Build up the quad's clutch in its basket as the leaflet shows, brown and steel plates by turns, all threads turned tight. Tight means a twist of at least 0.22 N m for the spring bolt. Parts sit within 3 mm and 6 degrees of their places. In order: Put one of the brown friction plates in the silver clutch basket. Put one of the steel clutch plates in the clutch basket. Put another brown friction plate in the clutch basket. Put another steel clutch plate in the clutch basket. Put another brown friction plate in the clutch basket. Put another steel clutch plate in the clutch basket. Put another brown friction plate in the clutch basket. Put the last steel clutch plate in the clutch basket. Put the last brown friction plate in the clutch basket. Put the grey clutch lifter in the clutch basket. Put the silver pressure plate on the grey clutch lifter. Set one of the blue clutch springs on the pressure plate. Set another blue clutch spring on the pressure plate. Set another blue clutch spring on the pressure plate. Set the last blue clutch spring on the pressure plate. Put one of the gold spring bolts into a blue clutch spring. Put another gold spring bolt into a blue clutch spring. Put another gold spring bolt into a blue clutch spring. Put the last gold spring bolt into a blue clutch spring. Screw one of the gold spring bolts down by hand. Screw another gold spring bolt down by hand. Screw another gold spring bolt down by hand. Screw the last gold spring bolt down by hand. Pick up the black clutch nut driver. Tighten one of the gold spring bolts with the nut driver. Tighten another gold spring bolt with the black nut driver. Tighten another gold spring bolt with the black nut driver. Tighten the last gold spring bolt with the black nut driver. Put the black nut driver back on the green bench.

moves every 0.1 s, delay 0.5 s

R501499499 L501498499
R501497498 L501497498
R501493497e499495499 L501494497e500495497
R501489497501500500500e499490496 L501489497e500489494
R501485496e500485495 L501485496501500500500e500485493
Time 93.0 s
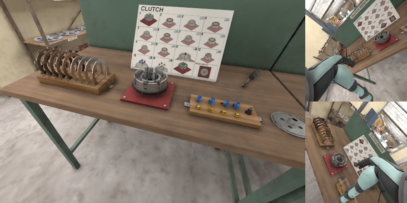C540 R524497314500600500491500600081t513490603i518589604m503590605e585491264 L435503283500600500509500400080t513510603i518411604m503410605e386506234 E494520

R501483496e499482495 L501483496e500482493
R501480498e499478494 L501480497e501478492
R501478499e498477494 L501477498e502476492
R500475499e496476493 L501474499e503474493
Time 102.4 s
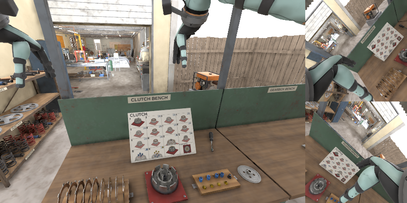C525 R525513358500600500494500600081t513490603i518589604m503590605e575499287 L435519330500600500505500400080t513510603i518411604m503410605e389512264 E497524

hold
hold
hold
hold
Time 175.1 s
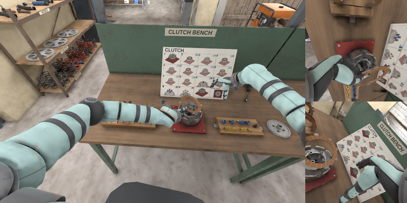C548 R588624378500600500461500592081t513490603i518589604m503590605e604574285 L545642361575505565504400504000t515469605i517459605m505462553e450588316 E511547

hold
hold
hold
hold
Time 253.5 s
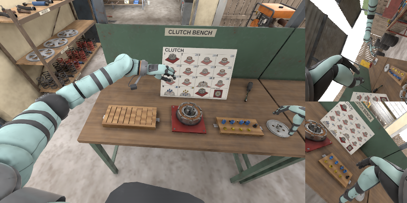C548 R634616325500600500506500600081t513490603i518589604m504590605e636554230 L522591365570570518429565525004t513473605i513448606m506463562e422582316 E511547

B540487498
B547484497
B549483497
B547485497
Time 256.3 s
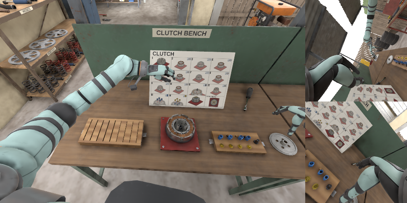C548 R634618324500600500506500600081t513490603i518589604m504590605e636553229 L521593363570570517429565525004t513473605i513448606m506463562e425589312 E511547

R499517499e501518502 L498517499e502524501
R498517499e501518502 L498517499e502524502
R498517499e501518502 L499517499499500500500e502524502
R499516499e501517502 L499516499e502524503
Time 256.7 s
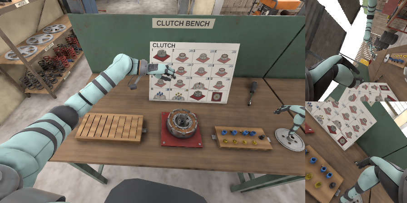C549 R633618321500600500506500600081t513490603i518589604m504590605e636553227 L521593361570570518429565525004t513473605i513448606m506463562e426592310 E511547

R499516499e501516502 L499517499e501525502
R499515499e501515502 L499516498e501525503
R499510499e501511501 L499510499501500500500e500522504
Re500507501 L498503499e501513503
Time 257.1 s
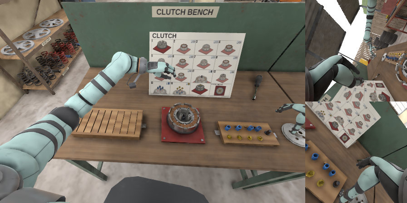C551 R633617318500600500506500600081t513490603i518589604m504590605e636551225 L520593358570570518428565525004t513473605i513448606m506463562e426594307 E511547

L498499498
hold
hold
hold
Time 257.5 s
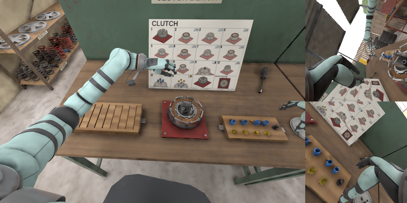C553 R632615315500600500506500600081t513490603i518589604m504590605e635548221 L519590354569570517428565525004t513473605i513448606m506463562e426595304 E511547

hold
E490498
E465494
L499499499 E432489
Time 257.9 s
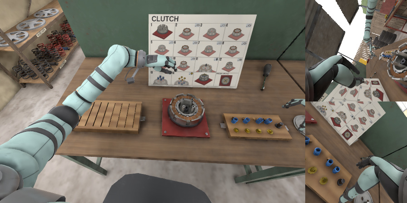C553 R632613313500600500506500600081t513490603i518589604m504590605e635546220 L519588353569570518428565525004t513473605i513448606m506463562e425596304 E511547

E403484
E387481
E389481
E409484
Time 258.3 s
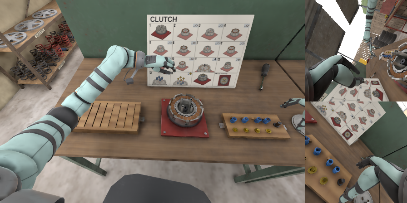C553 R630613316500600500504500600081t513490603i518589604m504590605e635547223 L516589354569570519428565524004t513473605i513448606m506463562e424596302 E510547

E442490
hold
hold
hold
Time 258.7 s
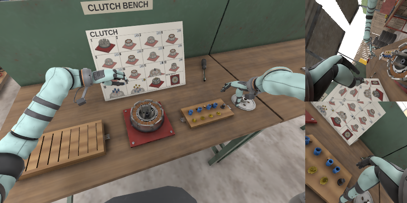C549 R585614360500600500464500593081t513490603i518589604m504590605e627548277 L466590349556570545424565493004t513473605i513448606m506463562e402597265 E486543

hold
hold
hold
hold
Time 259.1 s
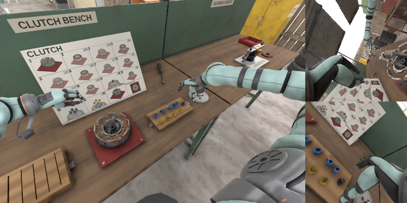C546 R549616376500600500441500581081t513490603i518589604m504590605e611549307 L437591336542570558429565474004t513473605i513448606m506463562e396598238 E471541

hold
Ri501500500
Ri502500500m501500500
hold
Rm502500500
Rm501500500
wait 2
R500495498t500506501i501498500m500498500
R499493499t500512501i501492500m500492500
R499500499t500515501i500489500m500488500
R499510499t500513500m500488500
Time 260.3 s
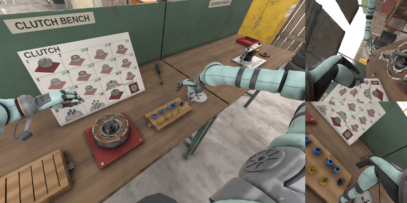C546 R548616377500600500441500581081t513490603i519588605m505590605e611549307 L437591335542570558429565473004t513473605i513448606m506463562e396598237 E471541

R500519499t500512500i500491499m500488500
R500522499t500513500i500488500m500488500
R499515499t500508500i500488500m500488500
R500506498t500506500i500488500m500488500
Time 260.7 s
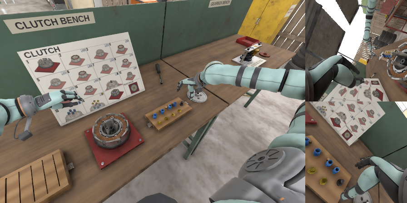C546 R548614377500600500441500581073t513498605i520581606m505585605e611549307 L437591335542570558429565473004t513473605i513448606m506463562e396598237 E471541

R500501498t500503500i500495500m500495500
Rt500503500i500495500m500495500
Rt500503500m500497500
R500499499m500498499
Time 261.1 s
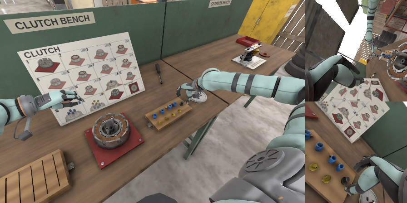C546 R548623377500600500441500581043t513513605i520568605m505570605e610554308 L437591335542570558429565473004t513473605i513448606m506463562e396598237 E471541

Rt501512497i499494499m500493498
Rt500503500i500499500m500498500
Rt499500500i500501500m500500501
hold
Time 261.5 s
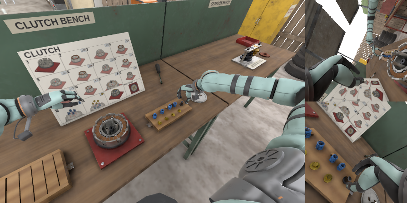C546 R548624377500600500441500581031t513517605i520560605m505561606e610555308 L437591335542570558429565473004t513473605i513448606m506463562e396598237 E471541

hold
R500503498
R500507498t500499500
R500508499501499501500
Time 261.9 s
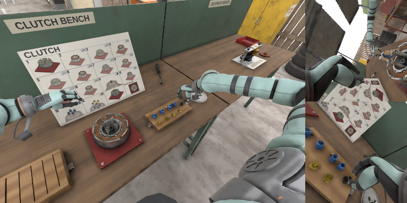C546 R548625377500600500441500581020t513524604i519556605m505557605e610556308 L437591335542570558429565473004t513473605i513448606m506463562e396598237 E471541

R500507499
R500503498500500500500
hold
R499498499
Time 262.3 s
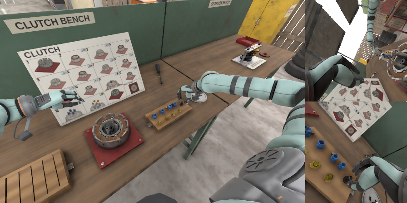C546 R548626377500600500441500581025t513521604i520558605m505558606e610556308 L437591335542570558429565473004t513473605i513448606m506463562e396598237 E471541

Rt500502500i500498500m500496500
Rt500505500i500496500m500494500
Ri500496500
Rt500504500i500495500m500494499
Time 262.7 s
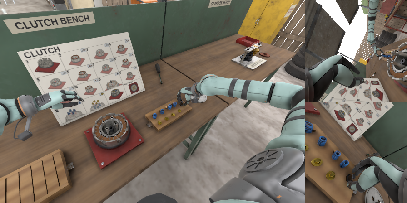C546 R548629377500600500440500580026t512520604i520558605m505558606e610558308 L437591335542570558429565473004t513473605i513448606m506463562e396598237 E471541

Rt500504500i500495500m500494499
Rt500504500i500495500m500495500
Rt500504500i500495500m500495500
Rt500504500i500495500m500495500
Rt500499500m500500499
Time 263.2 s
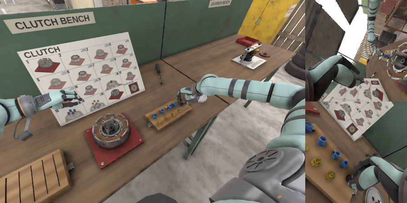C546 R548629377500600500440500580018t513524604i520555605m505553606e610559308 L437591335542570558429565473004t513473605i513448606m506463562e396598237 E471541

Rt500504499i500499499m500499499
Rt501509497i499498498m500497498
hold
Rt501507498
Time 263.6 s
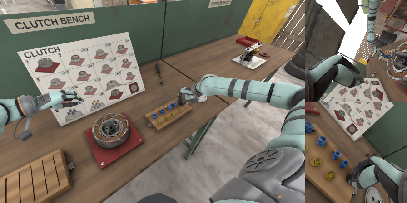C546 R548629377500600500440500580009t513527604i520550605m505548605e610559308 L437591335542570558429565473004t513473605i513448606m506463562e396598237 E471541

R500494498i500496499
R500491498t500505499
R499489498
R499488499
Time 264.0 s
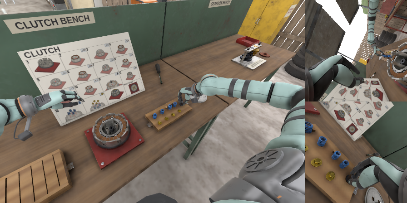C546 R548629377500600500440500580007t513528604i520549605m505547605e610559308 L437591335542570558429565473004t513473605i513448606m506463562e396598237 E471541

R500487499t500507498
R500486499
R500489498t501507498
R500493498t501507498
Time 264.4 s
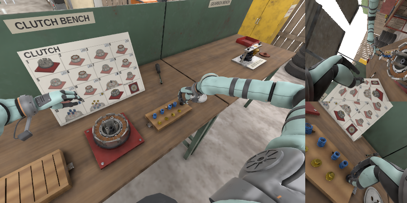C546 R548627377500600500440500580007t513528604i520549605m506547605e610557308 L437591335542570558429565473004t513473605i513448606m506463562e396598237 E471541

hold
R500497499
Rt501508498i498496499
hold
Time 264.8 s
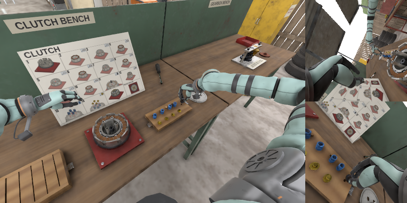C546 R548623377500600500440500580006t513528604i521549605m506546605e611554308 L436591335542570558429565473004t513473605i513448606m506463562e396598237 E471541

Ri499495499
Ri499494498m500497499
hold
hold
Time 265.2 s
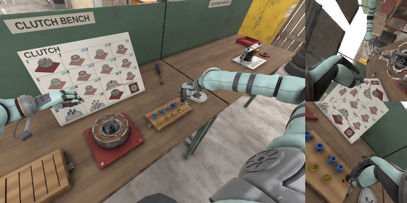C546 R548621377500600500440500580006t513529604i521549605m506546605e611553308 L437591335542570558429565473004t513473605i513448606m506463562e396598237 E471541

hold
hold
hold
R495486496
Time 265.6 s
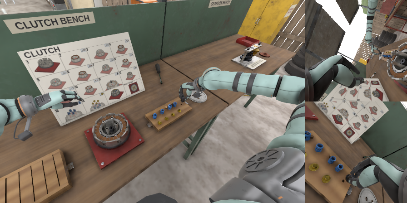C546 R548621377500600500440500580006t513529604i520549606m506546605e611553308 L437591335542570558429565473004t513473605i513448606m506463562e396598237 E471541

R489474492
R482468488
R475466484
R468470479
R463475477
